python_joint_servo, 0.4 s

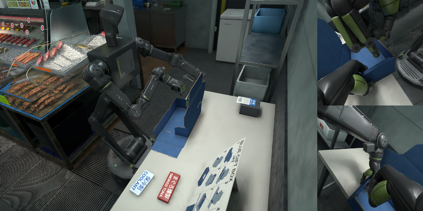R joints 39 -4 -66 108 1 -94 49, 402 146 125, 16 7 -98, 91 39 17, 0, tips 26 48 83, 17 52 126, 6 43 79, -10 40 69, -23 39 63. L joints 51 38 -59 79 93 -76 -56, 464 158 29, -16 4 -99, -4 100 5, 5, tips 16 -41 123, 20 -60 125, 4 -61 124, -13 -62 121, -28 -60 110. Torso joints 438. Base. Camera 849 -871 870, -42 68 -60, 88 48 -7
right.servo_j([0.685, -0.070, -1.150, 1.879, 0.010, -1.636, 0.853])
right.gripper.move(0.000)
right.move_thumb(0.026, 0.048, 0.083)
right.move_index(0.017, 0.052, 0.126)
right.move_middle(0.006, 0.043, 0.079)
right.move_ring(-0.010, 0.040, 0.069)
right.move_little(-0.023, 0.039, 0.063)
left.servo_j([0.897, 0.658, -1.030, 1.378, 1.629, -1.329, -0.975])
left.gripper.move(0.005)
left.move_thumb(0.016, -0.041, 0.123)
left.move_index(0.020, -0.060, 0.125)
left.move_middle(0.004, -0.061, 0.124)
left.move_ring(-0.013, -0.062, 0.121)
left.move_little(-0.028, -0.060, 0.110)
torso.move(0.438)
base.move(0.000, 0.000, 0.000)

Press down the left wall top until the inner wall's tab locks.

right.servo_j([0.714, -0.041, -1.203, 1.862, 0.033, -1.601, 0.916])
right.move_thumb(0.022, 0.045, 0.081)
right.move_index(0.018, 0.048, 0.124)
right.move_middle(0.006, 0.043, 0.075)
right.move_ring(-0.010, 0.040, 0.067)
right.move_little(-0.022, 0.039, 0.061)
left.servo_j([0.894, 0.659, -1.031, 1.381, 1.625, -1.324, -0.975])
left.gripper.move(0.000)
left.move_thumb(0.018, -0.056, 0.116)
left.move_index(0.020, -0.048, 0.121)
left.move_middle(0.004, -0.059, 0.123)
left.move_little(-0.028, -0.059, 0.109)
